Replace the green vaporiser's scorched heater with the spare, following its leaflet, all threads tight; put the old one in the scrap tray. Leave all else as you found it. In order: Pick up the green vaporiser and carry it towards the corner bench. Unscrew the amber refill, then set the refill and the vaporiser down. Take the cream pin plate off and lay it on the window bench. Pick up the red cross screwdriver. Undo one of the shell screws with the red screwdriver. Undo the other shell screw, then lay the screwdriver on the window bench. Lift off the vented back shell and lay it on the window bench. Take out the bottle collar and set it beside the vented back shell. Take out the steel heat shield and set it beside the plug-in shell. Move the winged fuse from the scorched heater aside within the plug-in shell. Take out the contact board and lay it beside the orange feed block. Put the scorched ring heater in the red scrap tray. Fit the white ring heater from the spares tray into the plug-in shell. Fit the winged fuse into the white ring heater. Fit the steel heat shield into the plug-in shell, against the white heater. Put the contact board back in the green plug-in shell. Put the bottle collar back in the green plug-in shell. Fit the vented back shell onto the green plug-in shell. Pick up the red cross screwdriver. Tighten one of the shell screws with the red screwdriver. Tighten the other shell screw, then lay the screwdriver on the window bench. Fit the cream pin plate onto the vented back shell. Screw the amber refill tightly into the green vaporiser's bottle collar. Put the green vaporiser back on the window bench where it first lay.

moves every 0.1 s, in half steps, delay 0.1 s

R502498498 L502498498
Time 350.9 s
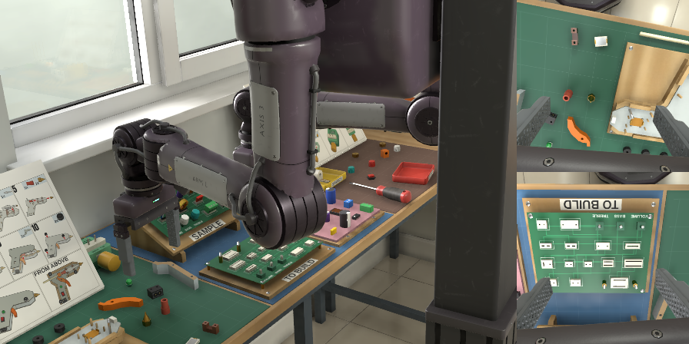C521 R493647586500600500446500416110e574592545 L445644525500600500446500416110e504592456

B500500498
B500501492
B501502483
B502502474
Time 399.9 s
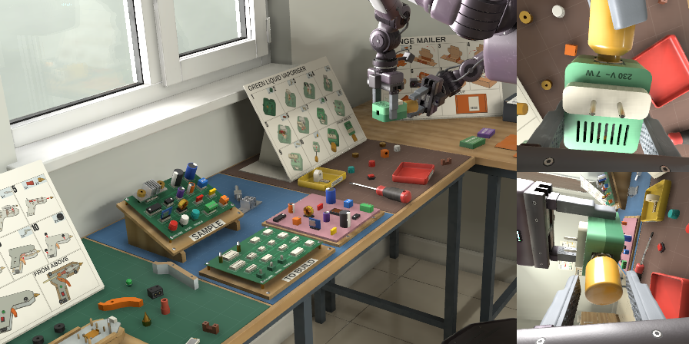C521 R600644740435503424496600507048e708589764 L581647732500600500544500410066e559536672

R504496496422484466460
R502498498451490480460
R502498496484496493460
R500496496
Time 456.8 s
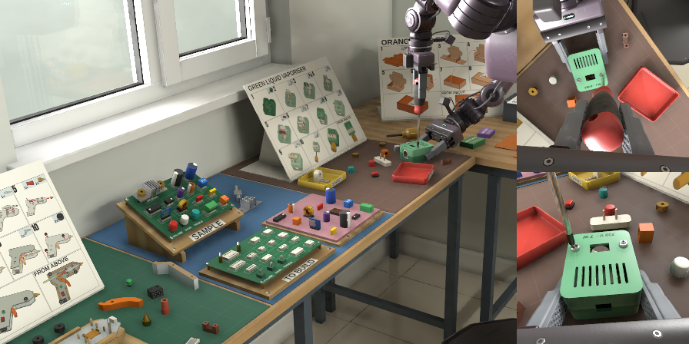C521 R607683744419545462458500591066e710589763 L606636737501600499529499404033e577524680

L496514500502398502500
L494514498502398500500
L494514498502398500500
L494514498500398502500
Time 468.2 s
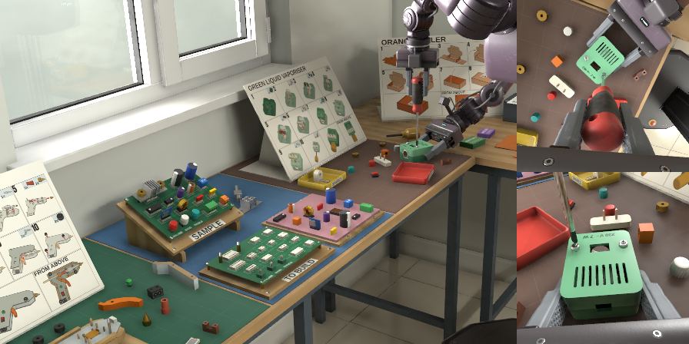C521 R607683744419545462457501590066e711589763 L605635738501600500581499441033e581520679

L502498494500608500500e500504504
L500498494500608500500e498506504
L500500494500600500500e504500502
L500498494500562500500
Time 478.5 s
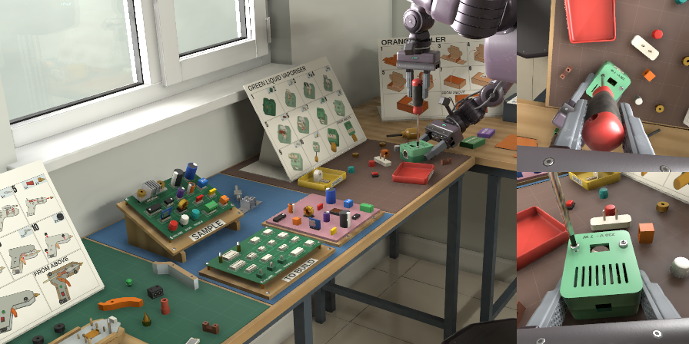C521 R607683744419545462457500590066e711589763 L605636735501600500411500546033e564541679

L504504496498398500500e500518506
L502504496498436500500
hold
hold
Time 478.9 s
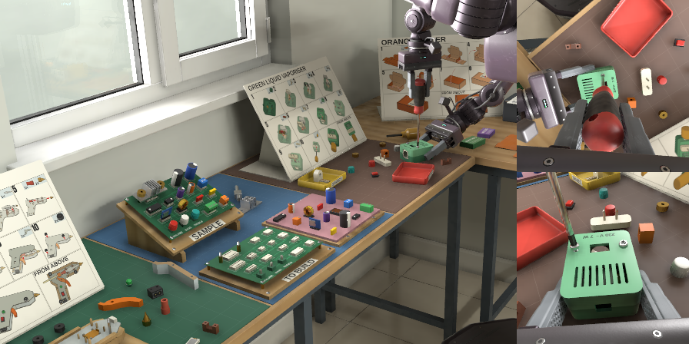C521 R607683744419545462457500590066e711589763 L606636736500600500402500478033e564543679

L500504496500500498500
hold
L500502496
L500496496
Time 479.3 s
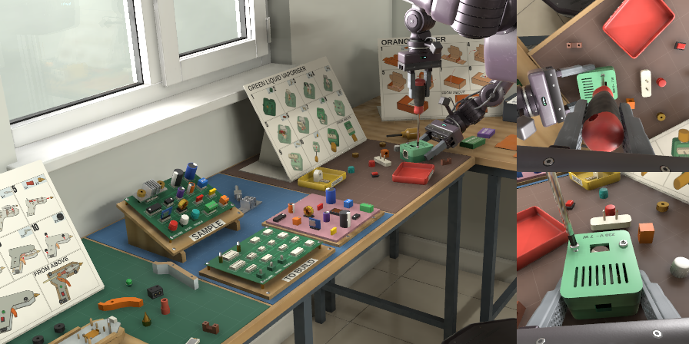C521 R607683744419545462457500590066e711589763 L606636736501600500402501478033e564543679

L500488496500508500500
L498488496500546500500
L496494494500586500500
L496498496500604500500e510474499
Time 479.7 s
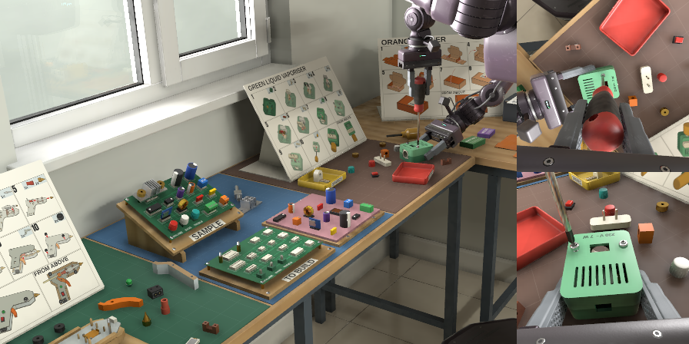C521 R607683744419545462457501590066e711589763 L606634735501600500400501503033e564540679

L496498498502608500500
L496498500502608500500e514470499
L494498500500608500500
L496498500500608500500
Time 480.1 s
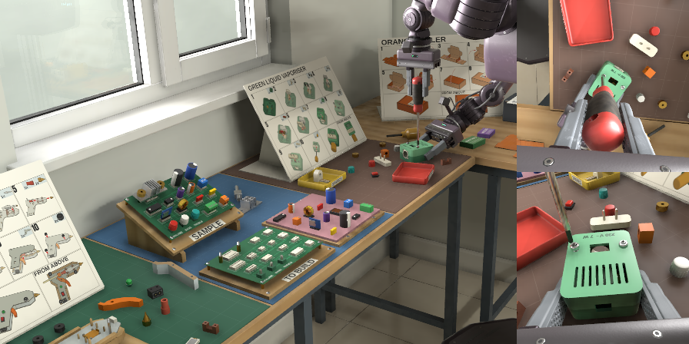C521 R607683744419545462457501590066e711589763 L605635735500600500434501575033e567533678

L498498502502608498500e520472502
L498498502502606498500
L498498502502606500500
L500498502502608500500e530472504
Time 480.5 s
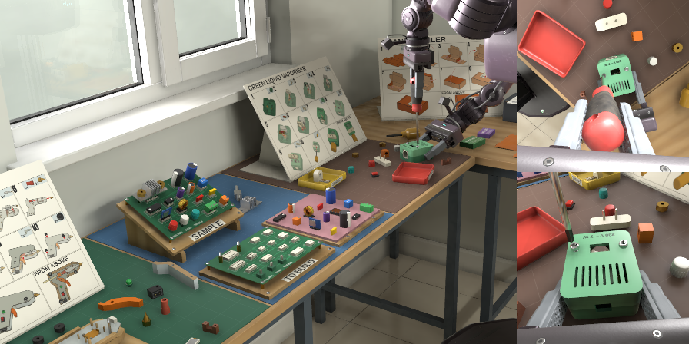C521 R607683744419545462457501590066e711589763 L604635736501600500501500600033e571529678

L500498502502608500500
L502496500502608500500
L502498500500608500500
L502498500502608500500
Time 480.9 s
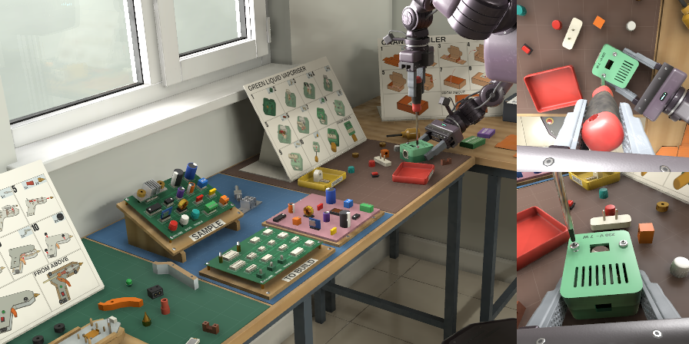C521 R607683744419545462457501590066e711589763 L604634737501600500582500558033e579521679

L504498500502608498500e516492505
L506498498500606498500e506502506
L504498498500606500500e502506506
L504498496502608500500e502506504
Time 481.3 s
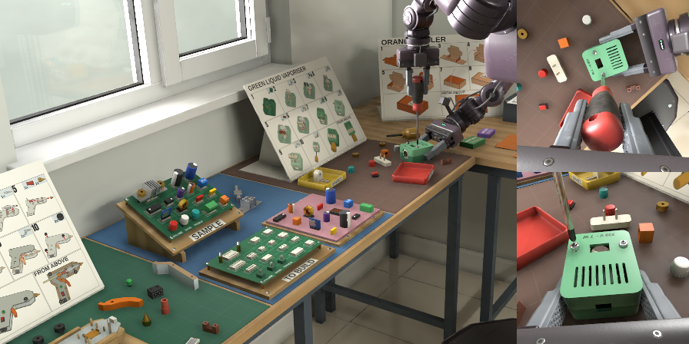C521 R607683744419545462457501590066e711589763 L605634738501600499598499479033e581520680

L504498494502608500500e508498503
L504498494502608500500e506498502
L504498494500608500500e502502502
L502498494500608498500e502502502
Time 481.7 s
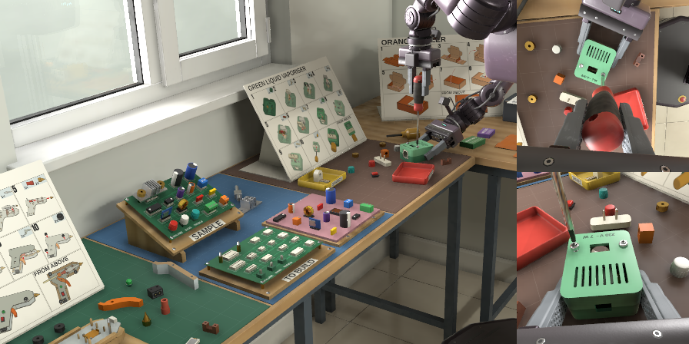C521 R607683744419545462457501590066e711589763 L606634737500600500550500413033e581519679

L500498494500600498500e500502502
L500498494500560500500
L500498496500520500500
L500498496
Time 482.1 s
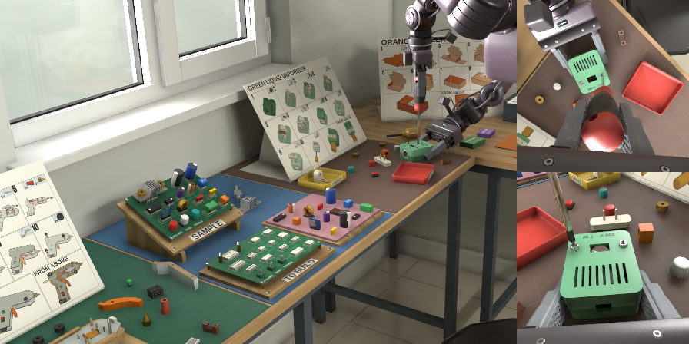C521 R607683744419545462457501590066e711589763 L607634737501600499494499400033e582519679

hold
hold
L500502498
L500506498
L498508498
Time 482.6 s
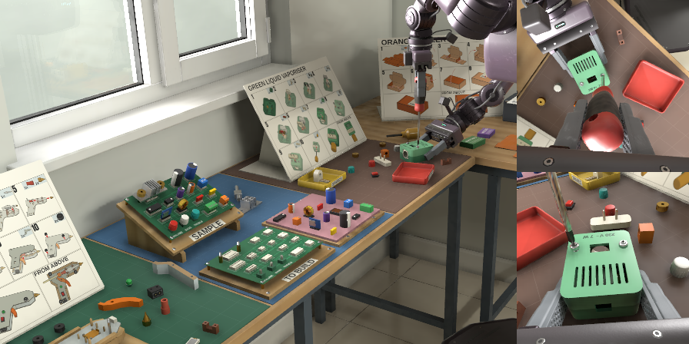C521 R607683744419545462457501590066e711589763 L607635737501600499494499400033e582519680

L498508498502494500500
L498506500502456500500
L498506502500416500500
L498504502500396500500
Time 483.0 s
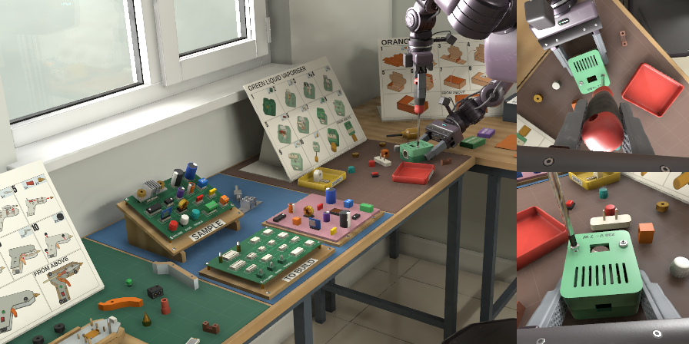C521 R607683744419545462458500591066e710589763 L607636737501600499517499402033e579522680

L496504500500394500500
L494504500500394500500
L494504498500394500500
L494504498500392502500
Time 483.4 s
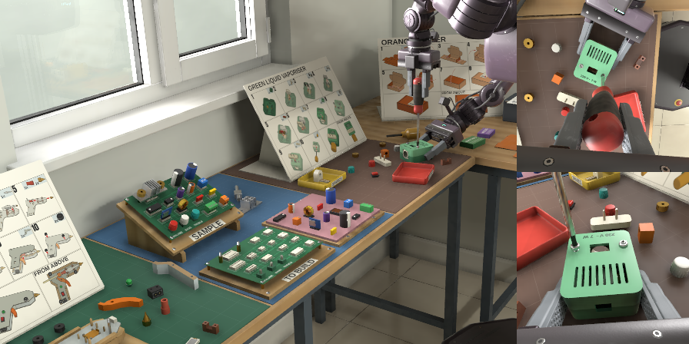C521 R607683744419545462457500590066e710589763 L606636738501600499583499445033e572529680

L494504496500394502500
L494504496500394502500e482530501
L494504494500392502500
L494504494500392500500
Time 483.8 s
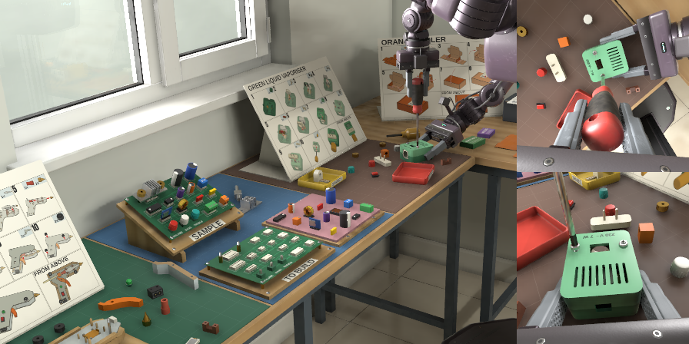C521 R607683744419545462457500590066e710589763 L605636738501600500597499523033e568536680

L495504492500394500500
L497504492498394500500e490528501
L497504492498394502500e496514502
L499504492498394502500e500506502
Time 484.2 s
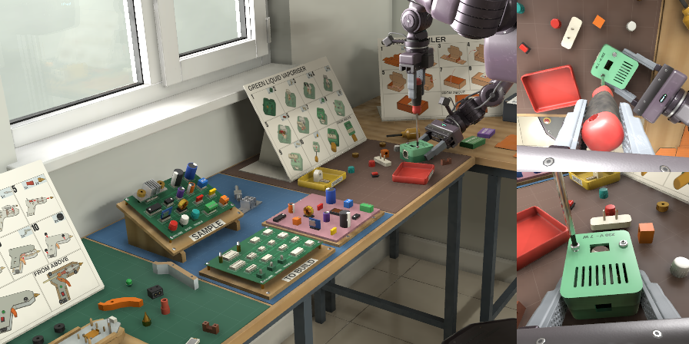C521 R607683744419545462457500590066e711589763 L604636737501600500550499587033e564541679

L499504490498394500500e502504502
L501504490498394500500e500506502
L503502490498392500500e504502504
L503502492498392500500e504504504
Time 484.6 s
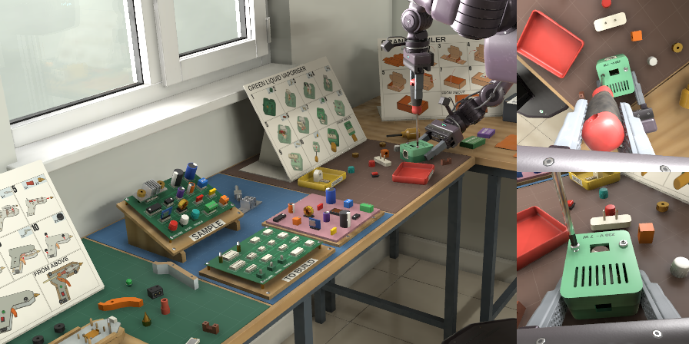C521 R607683744419545462457500590066e711589763 L604636736501600500471500596033e564541679

L505502492498402500500e502508504
L502502494498440500500e502506504
L500502494500478500500
hold
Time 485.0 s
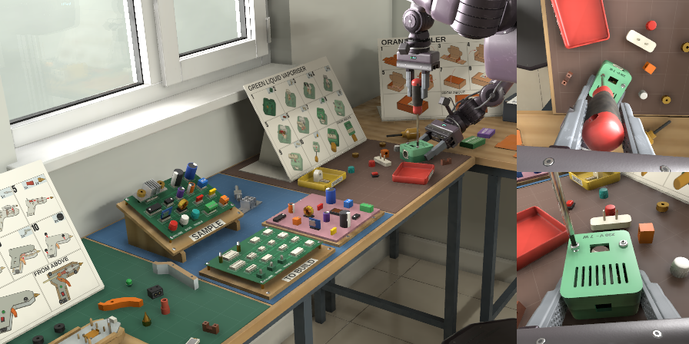C521 R607683744419545462457500590066e710589763 L605636736501600500424501565033e564541679

L500502496
hold
L500494496
L500488496500508500500
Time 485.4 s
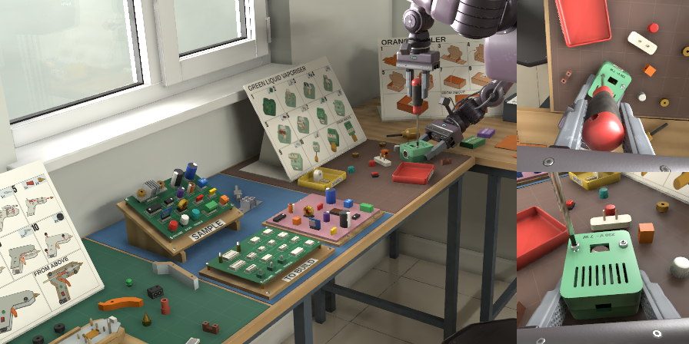C521 R607683744419545462457500590066e710589763 L605636736501600500423500564033e564541678

L498488498500544500500
L498494500500582500500e514476503
L496498504500598500500
L495496508500600500500
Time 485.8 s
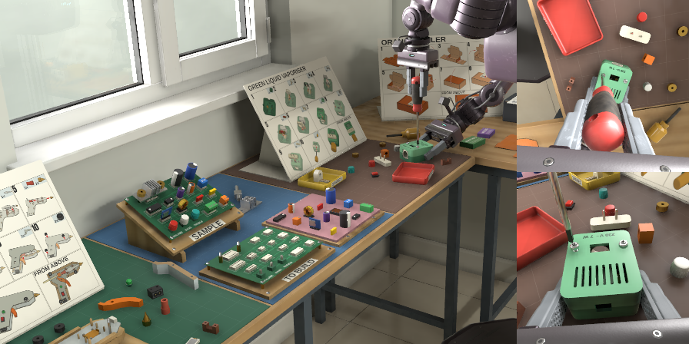C521 R607683744419545462457501590066e711589763 L604634736501600500456501590033e566537679

L493496510502600500500e522474506
L493498514502600498500e524472506
L495498514502600498500e525476508
L495498514502600500500e529478510
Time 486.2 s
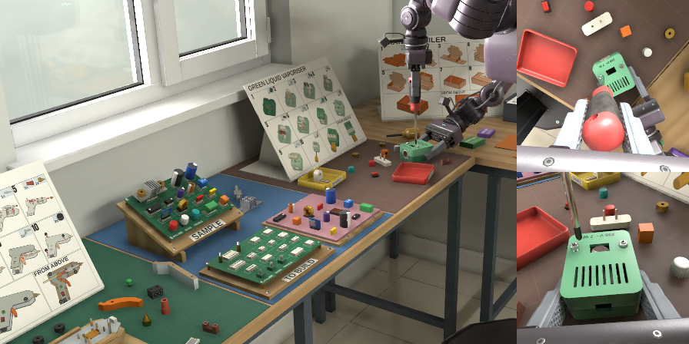C521 R607683744419545462457501590066e711589763 L603634739501600499523500597033e569532679

L495498514502600500500e531480510
L497498514502600500500e531480510
L497498514502600500500e533480511
L497498514502600500500e535482511
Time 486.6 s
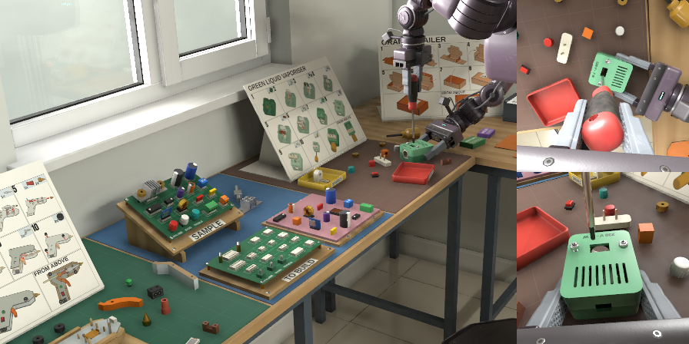C521 R607683744419545462457501590066e711589763 L602634743501600500589500545033e578525682

L499498512502600500500e523496510
L499496510502598498500e507510511
L499498510500600498500e501516510
L497500510500600500500e505514510
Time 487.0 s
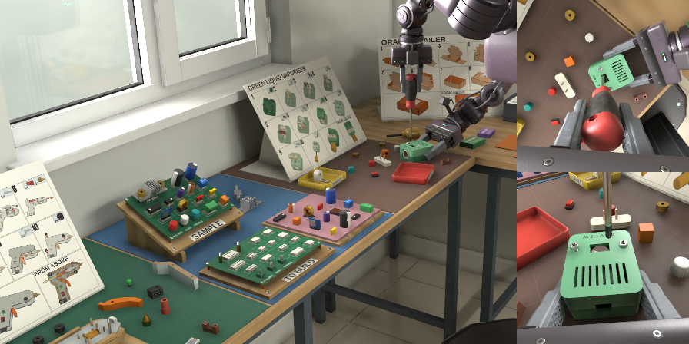C521 R608683744419545462457501590066e711589763 L602634746501600500596499471033e580525683

L499498508502600500500e503514510
L500496506502600500500e499514508
L500498500500600500500e506506506
L502500494500600500500e506502504
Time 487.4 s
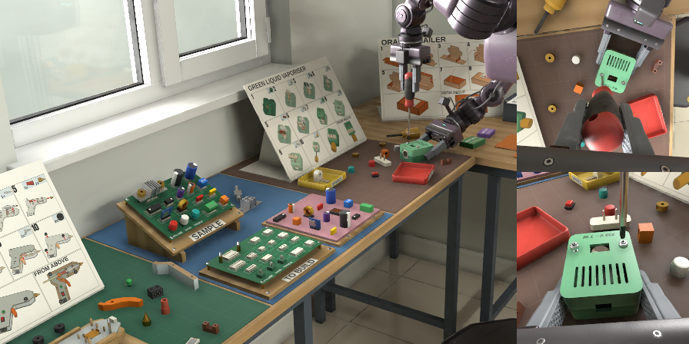C521 R607683744419545462457500590066e711589763 L602634749501600500548500412033e581527684

L501498492502600500500e502500502
L501498492500600500500e504496500
L501498492500600498500
L500498494500594498500
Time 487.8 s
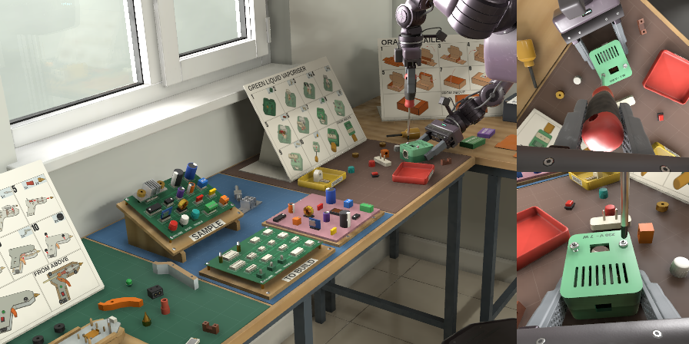C521 R607683744419545462457501590066e711589763 L602634748501600500472500404033e582525684

L498498496502558500500
hold
L498498496500502500500
hold
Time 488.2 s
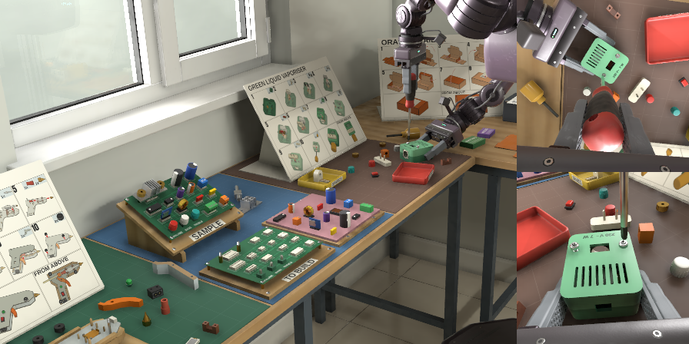C521 R607683744419545462457501590066e711589763 L602634747501600500441500419033e584523683

hold
L498504496
L498510494
L498510496
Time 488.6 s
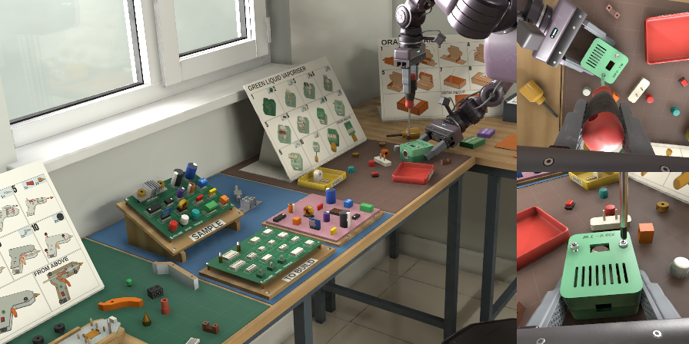C521 R607683744419545462457501590066e711589763 L602635747501600500441500419033e584523684

L498508498500494500500
L500504498500456500500
L502504500500416500500
L500504502500398500500
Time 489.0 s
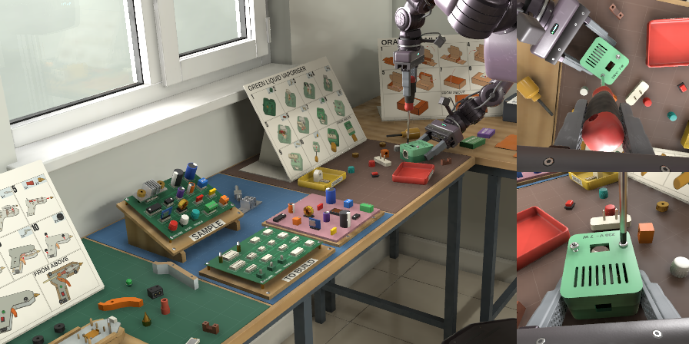C521 R607683744419545462457501591066e710589763 L602636747500600500461500408033e581526684

L498504502500394500500
L496502500500394500500
L496502500500394500500
L494502500500394500500
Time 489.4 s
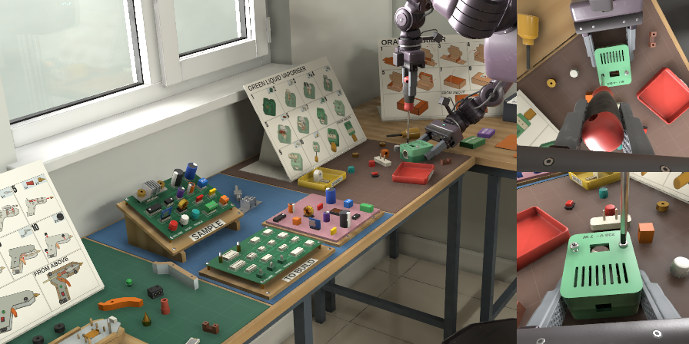C521 R607683744419545462457501590066e710589763 L601637748501600499539499408033e576533685

L494502500500394500500
L494502498500396502500
L494502498500396502500
L492502495500394502500
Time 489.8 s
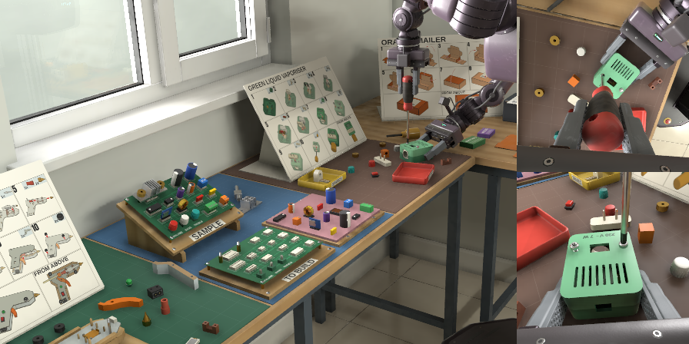C521 R607683744419545462457501590066e710589763 L600637749501600499594499465033e572540685

L492502493500394500500
L492502493500394500500e494512500
L494502494498394502500e504502502
L497502492498396502500e504500502
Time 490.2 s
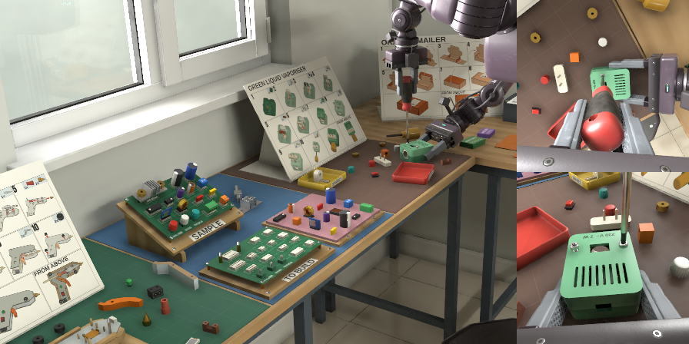C521 R607683744419545462457501590066e711589763 L599637749502600500590498544033e569543684

L497502490498396502500e502500502
L497502490498396502500e500506502
L497502490498394502500e502504502
L499502490498394502500e504500502
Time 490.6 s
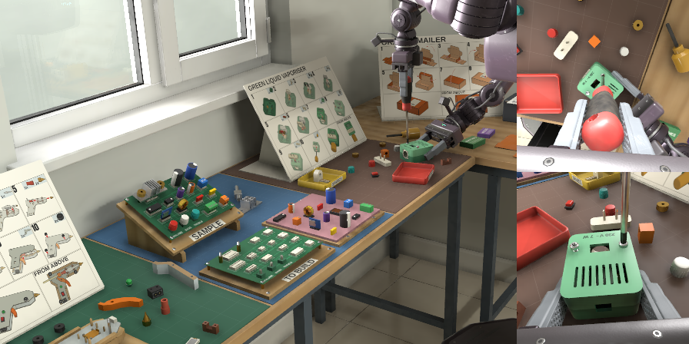C521 R607683744419545462457501590066e711589763 L599637748501600500531499595033e568543683

L501502490498396502500e506500504
L501502490498396500500e506500504
L501502492498394500500e504504504
L503502492496394500500e508502507
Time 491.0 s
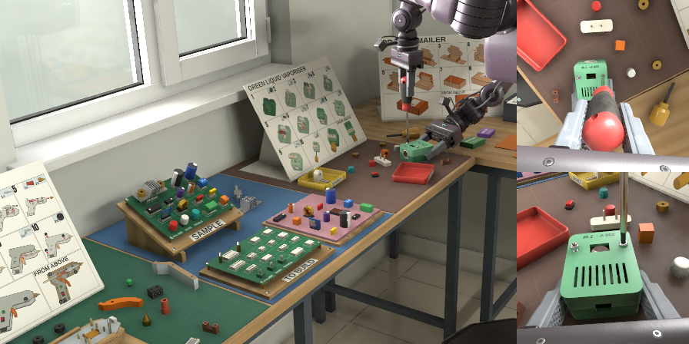C521 R607683744419545462457501590066e711589763 L599637747501600501452500588033e568543683

L505502492498396500500e508502507
L505502492498396500500e504506504
L504502494498394500500e508504507
L504502496498394500500e506508506
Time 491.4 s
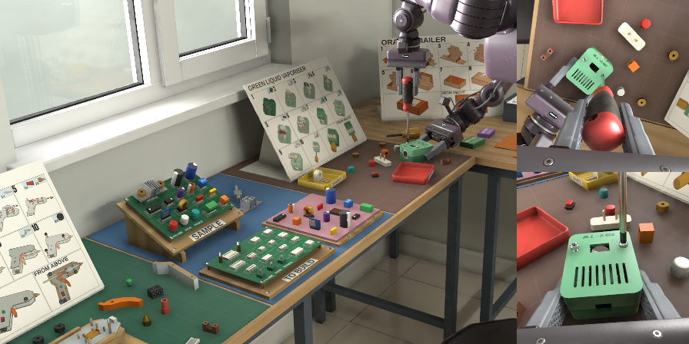C521 R607683744419545462457501590066e711589763 L600636746501600500403501526033e568543683

L504502496498402500500
L502502496498440500500
L500502496
hold
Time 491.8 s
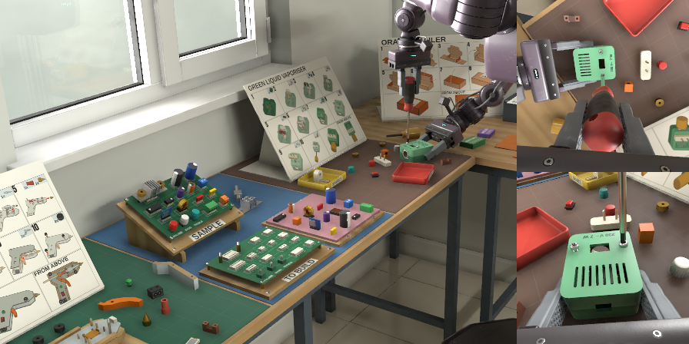C521 R607683744419545462457501590066e711589763 L601636746501600500405501470033e568545683

L500502496500500500500
hold
hold
L500494496
L500486496500508500500e506486500
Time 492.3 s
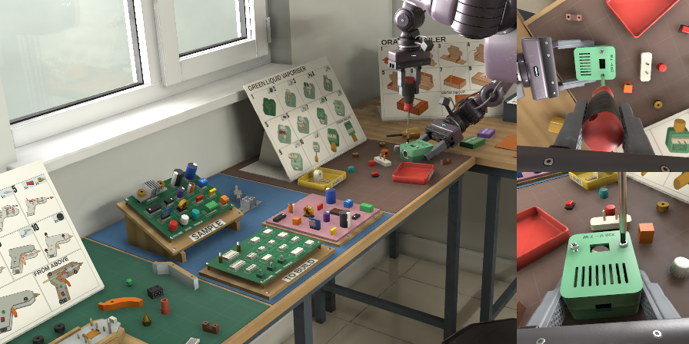C521 R607683744419545462457501590066e711589763 L601636746501600500405501469033e568545683

L498486496500546500500e508480501
L498494494500588500500e510476501
L496498496500606500500
L494498498502608500500e516472501
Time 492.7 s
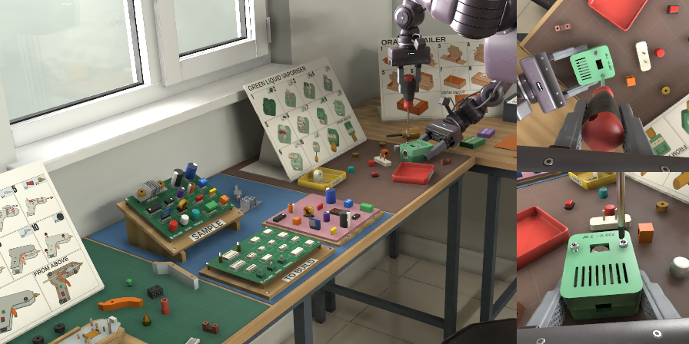C521 R607683744419545462457501590066e711589763 L600635746501600499401501514033e570540683

L494498498502606498500
L494496498500606500500
L496498500502608500500e524470504
L498498502502608500500
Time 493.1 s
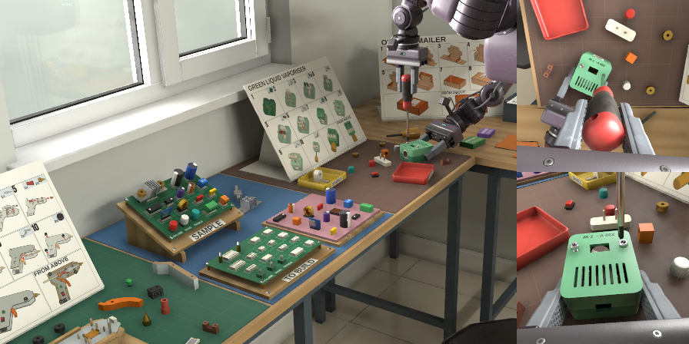C521 R607683744419545462457501590066e711589763 L599635746501600500444501583033e573533683

L498498502502608500500
L498498502502608500500
L498498500500606500500
L500498500500606500500e518490505
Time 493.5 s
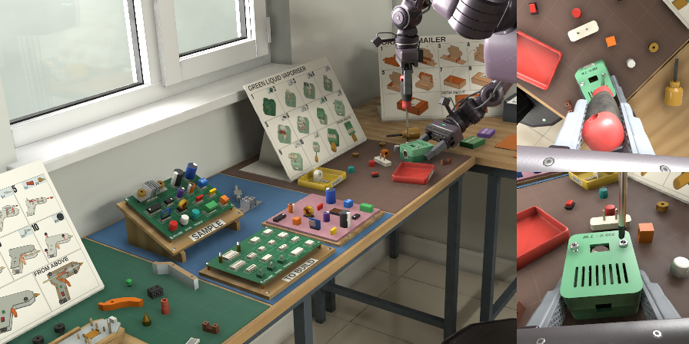C521 R607683744419545462457501590066e711589763 L599635747501600500514500599033e577529683

L502498502502608500500e506502504
L502498502502608498500e504506506
L502498500500608498500e504506506
L504498498502608500500e506506506
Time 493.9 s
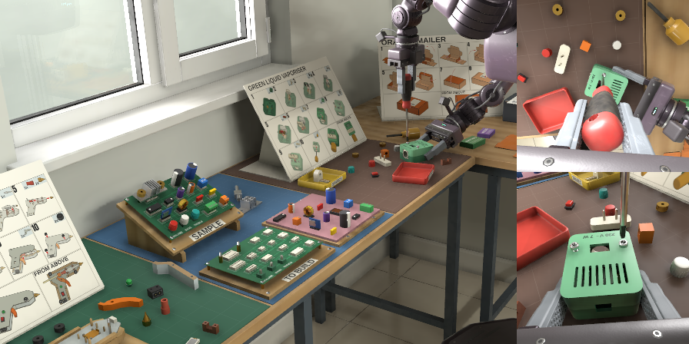C521 R607683744419545462457501590066e711589763 L599635748501600500588499548033e579527684

L506498498502608500500e504506504
L504496498502606500500e506504504
L504498498500606500500e508502505
L504498496500608500500e506502504
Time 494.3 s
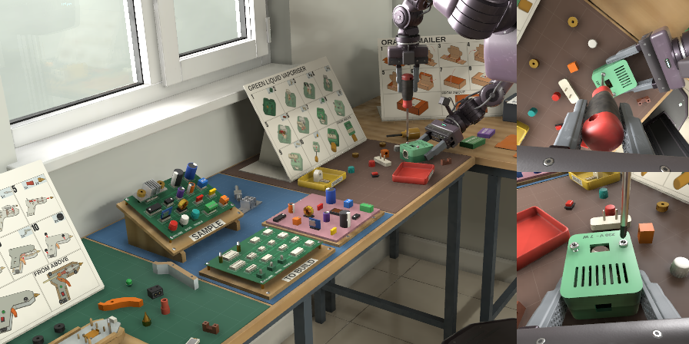C521 R607683744419545462457500590066e711589763 L600635749501600500595499468033e580527684

L504498494502608498500e502502502
L502498494502608498500e504500502
L503498492500608500500e502502502
L503498492500600500500e500506504
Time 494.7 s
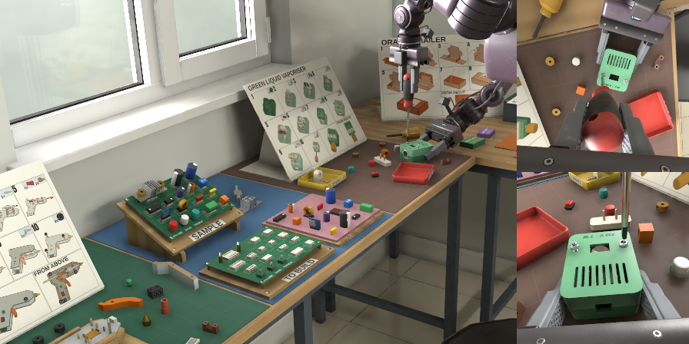C521 R607683744419545462457501590066e711589763 L601635748501600500539500408033e581526684

L502500494500562500500e500504502
L500498496
hold
L500498496500500500500
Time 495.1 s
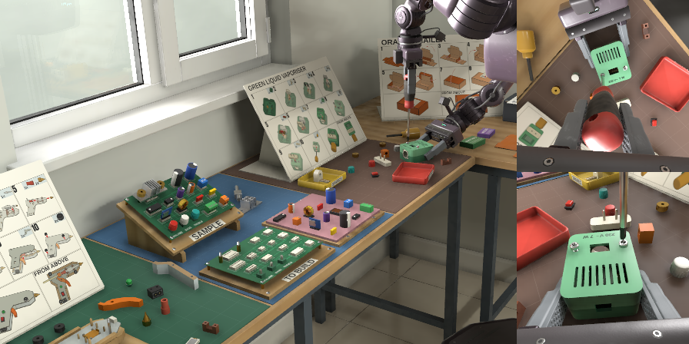C521 R607683744419545462457501590066e711589763 L601635748501600499503499400033e580527684

L500500496
L498502498
L498506498
L500508496
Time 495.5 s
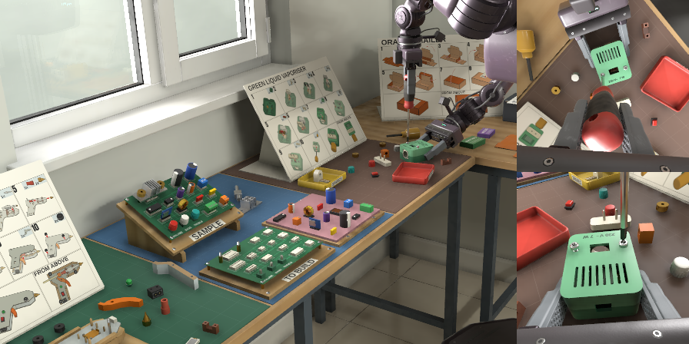C521 R607683744419545462457501590066e711589763 L601636748501600499502499400033e580527684

L500508496502494500500
L498506498500458500500
L496506500500418500500
L496504502500400500500
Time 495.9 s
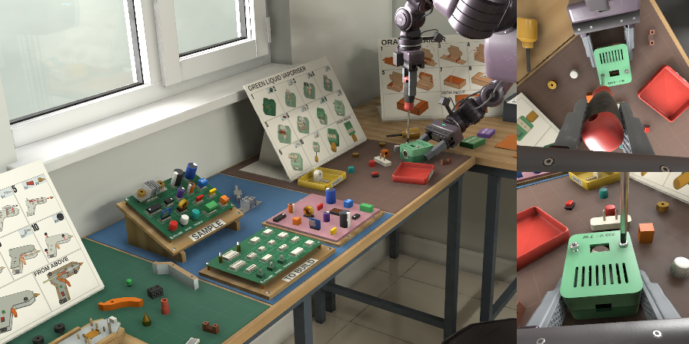C521 R607683744419545462458501591066e710589763 L601636748501600499525499403033e579529684

L494504500500398500500
L494504500500398500500
L494504498500398502500
L494502498500398502500
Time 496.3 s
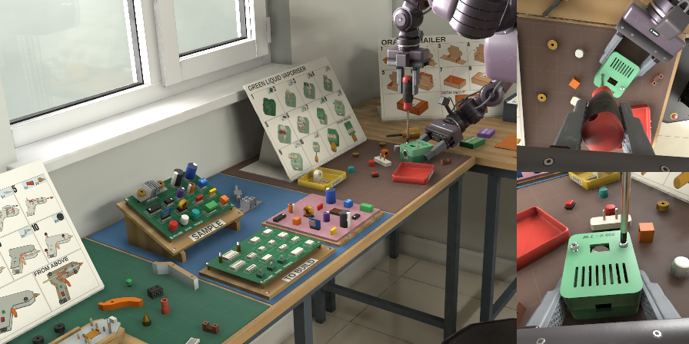C521 R607683744420545462457501590066e710589763 L601636749501600499590499457033e574537685

L492502495500398500500
L494504496500396502500
L494504494498396502500
L494504494498398502500e500508502
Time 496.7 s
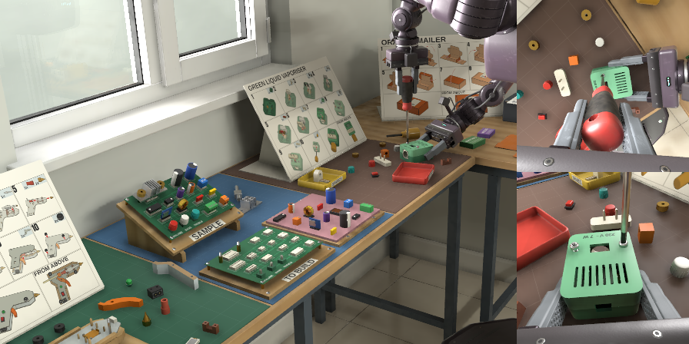C521 R607683744419545462457501590066e710589763 L600636749501600500594499534033e570544684

L495504492500398502500e500500500
L497504492498398502500e502502502
L497504492498398502500e502504502
L499504490498398502500e502504502
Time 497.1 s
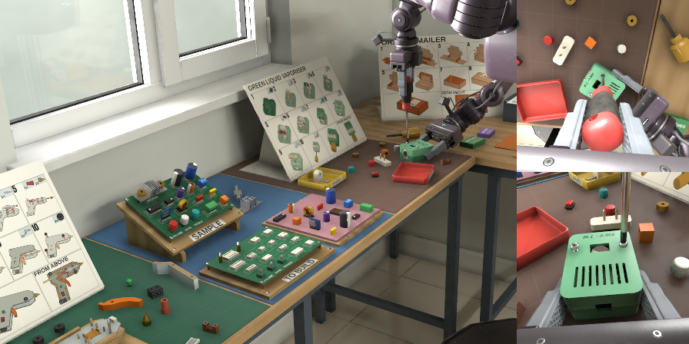C521 R607683744419545462457501590066e710589763 L599636748501600500543499590033e569543683

L499504490498398502500e504500502
L499504490498398500500e500508502
L501504490498398500500e502508504
L503504492498398502500e504506504
